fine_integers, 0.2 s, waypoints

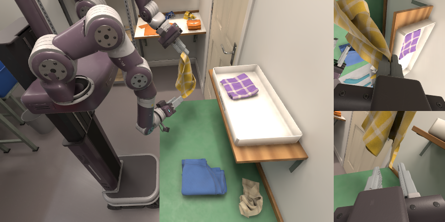R 391 28 1022, 67 74 -6, 63 -52 58, 34. L 434 110 1228, 63 -28 -72, 74 -7 67, 5. Base. Camera 371 -630 1653, -4 68 -73, 100 -2 -7
39084,2799,102167,-16319,-14604,-20463,3448,43440,11029,122755,18632,15499,4321,542,0,0,0

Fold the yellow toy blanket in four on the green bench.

39086,2810,102167,-16319,-14605,-20463,3448,43526,11080,122844,18628,15502,4320,0,-3,-28,-1
